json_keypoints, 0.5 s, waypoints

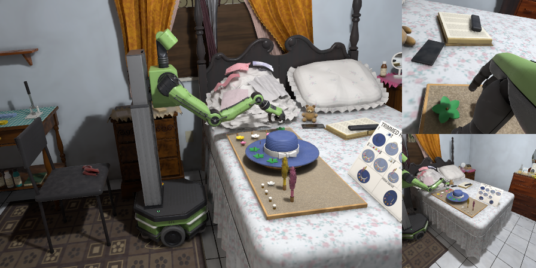R 729 -112 103, 17 33 -93, 93 -37 4, 44, tips 15 6 124, 15 87 125, 7 43 74, -10 40 66. Base. Camera 139 -2205 872, 5 93 -36, 99 -8 -7
{"arm": {"points": [707.6, -151.6, 213.8, 699.0, -100.1, 101.2, 758.1, -123.7, 103.9], "thumb": [15.0, 6.4, 124.4], "index": [15.4, 86.8, 125.4], "middle": [6.5, 43.3, 73.8], "ring": [-10.0, 40.1, 65.6]}, "base": [0.0, 0.0, 0.000]}

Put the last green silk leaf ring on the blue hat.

{"arm": {"points": [743.8, -120.2, 157.5, 733.9, -69.0, 44.9, 793.8, -89.7, 48.1], "thumb": [14.4, 6.6, 124.3], "index": [15.4, 86.9, 125.4], "middle": [5.7, 43.3, 73.6], "ring": [-10.0, 40.1, 65.7]}}
